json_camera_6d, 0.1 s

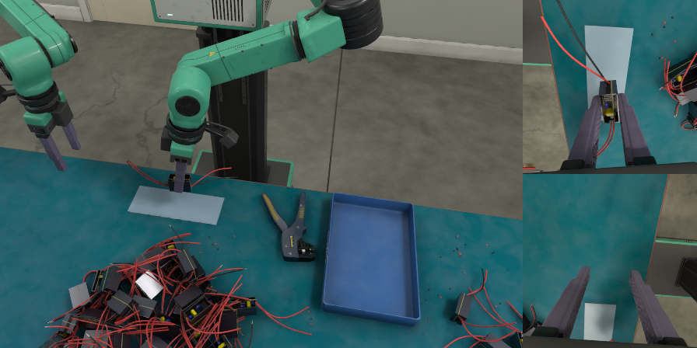R -406 -41 905, 0 66 75, 18 -74 65, 52. L -166 15 880, -21 65 73, -3 75 -67, 20. Camera 759, 0 -66 -75
{"right": {"position": [-0.406, -0.041, 0.905], "rotation": [-0.983, -0.136, 0.123, 0.183, -0.737, 0.650], "gripper": 0.052}, "left": {"position": [-0.166, 0.015, 0.880], "rotation": [0.977, 0.163, 0.135, -0.032, 0.746, -0.666], "gripper": 0.020}}

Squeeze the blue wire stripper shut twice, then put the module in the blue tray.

{"right": {"position": [-0.406, -0.041, 0.905], "rotation": [-0.983, -0.137, 0.121, 0.183, -0.736, 0.651], "gripper": 0.052}, "left": {"position": [-0.119, 0.020, 0.860], "rotation": [0.973, 0.057, 0.225, 0.109, 0.746, -0.658], "gripper": 0.010}}
